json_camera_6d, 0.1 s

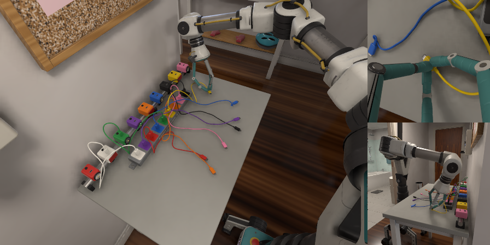R 119 -160 954, 29 84 46, -48 -29 83, 0, tips 0 1 196, 9 3 197, -10 2 199. Base. Camera 681, -4 -62 -79
{"arm": {"position": [0.119, -0.160, 0.954], "rotation": [-0.828, 0.462, -0.318, -0.479, -0.287, 0.830], "gripper": 0.000, "thumb": [0.000, 0.001, 0.196], "index": [0.009, 0.003, 0.197], "middle": [-0.010, 0.002, 0.199]}, "base": [0.000, 0.000, 0.000]}

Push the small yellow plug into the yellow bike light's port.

{"arm": {"position": [0.123, -0.173, 0.942], "rotation": [-0.737, 0.550, -0.393, -0.610, -0.290, 0.738], "gripper": 0.000, "thumb": [0.000, 0.001, 0.196], "index": [0.002, 0.001, 0.196], "middle": [-0.001, 0.000, 0.195]}, "base": [0.000, 0.000, 0.000]}
